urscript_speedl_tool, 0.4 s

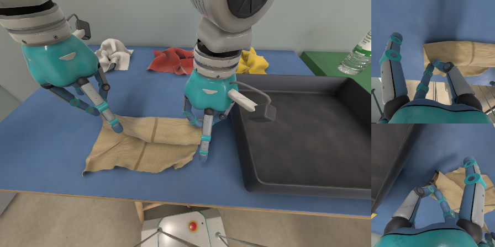R 41 233 183, 0 100 0, -99 0 14, 0, tips 0 -1 123, 75 0 122, 0 11 122, -76 0 122. L -175 198 197, 0 100 0, 67 0 75, 0, tips 0 7 125, 75 0 122, 0 -5 127, -75 0 122. Base. Head -9 52. Camera 278, 0 79 62, 100 0 0

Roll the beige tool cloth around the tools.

speedl(in_tool([-0.025, 0.005, -0.032, 0.00, 0.00, 0.00]), a=5) # right
rq_move(255) # right
set_thumb([0.000, 0.000, 0.000]) # right
set_index([0.000, 0.000, 0.000]) # right
set_middle([0.000, 0.000, 0.000]) # right
set_ring([0.000, 0.000, 0.000]) # right
speedl(in_tool([0.022, 0.021, 0.001, 0.00, 0.00, 0.13]), a=5) # left
rq_move(255) # left
set_thumb([0.000, 0.000, 0.000]) # left
set_index([0.000, 0.000, 0.000]) # left
set_middle([0.000, 0.000, 0.000]) # left
set_ring([0.000, 0.000, 0.000]) # left
set_base([0.000, 0.000, 0.000])
set_head([0.00, 0.00])
